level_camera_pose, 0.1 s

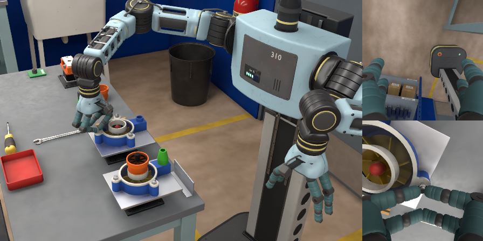R -249 742 1077, 0 100 0, -63 0 -77, 3, tips 19 -10 108, 19 10 108, -19 4 107, -19 -5 107. L 281 637 691, 0 100 0, -64 0 77, 112, tips 19 66 131, 19 -66 131, -19 -66 131, -19 66 131. Base. Camera 1682, 2 54 84, 100 -3 0
R438685519500600500437500423003t500500500i500500500m500500500r500500500 L570659423500600500436500577112t500500500i500500500m500500500r500500500 B500500500

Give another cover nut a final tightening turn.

R438686520499600500427500432000t500515487i500479479m500482481r500518482
